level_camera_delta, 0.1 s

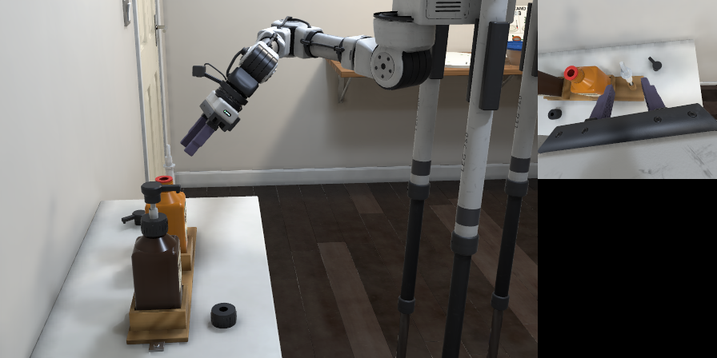R -168 406 1281, -65 73 -18, -26 1 97, 47. Base. Camera 619, 0 35 94, 100 0 0

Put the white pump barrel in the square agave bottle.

R484508495500500500493
